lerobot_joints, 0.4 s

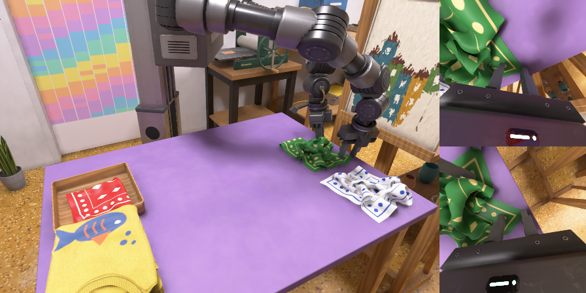R joints 85 12 -131 57 -42 28 -141, 619 -173 815, -7 23 -97, 96 29 0, 34. L joints 75 -12 -107 61 -63 -18 146, 542 -81 815, 24 -7 -97, 29 96 0, 34. Torso joints 789. Base. Camera 313 -1035 1335, -14 84 -52, 99 16 0
{"right_j1.pos": 85.0, "right_j2.pos": 12.0, "right_j3.pos": -130.9, "right_j4.pos": 56.7, "right_j5.pos": -41.8, "right_j6.pos": 28.1, "right_j7.pos": -140.7, "right_grip.pos": 31, "left_j1.pos": 75.1, "left_j2.pos": -12.1, "left_j3.pos": -107.0, "left_j4.pos": 61.2, "left_j5.pos": -63.1, "left_j6.pos": -18.2, "left_j7.pos": 146.1, "left_grip.pos": 31, "t1.pos": 788.5, "forward.pos": 0.0, "left.pos": 0.0, "turn_left.pos": 0.0}

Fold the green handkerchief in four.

{"right_j1.pos": 84.7, "right_j2.pos": 12.3, "right_j3.pos": -130.8, "right_j4.pos": 57.0, "right_j5.pos": -41.5, "right_j6.pos": 27.7, "right_j7.pos": -140.7, "right_grip.pos": 24, "left_j1.pos": 74.8, "left_j2.pos": -12.5, "left_j3.pos": -107.1, "left_j4.pos": 60.4, "left_j5.pos": -62.8, "left_j6.pos": -18.1, "left_j7.pos": 145.8, "left_grip.pos": 24, "t1.pos": 787.9, "forward.pos": 0.0, "left.pos": 0.0, "turn_left.pos": 0.0}
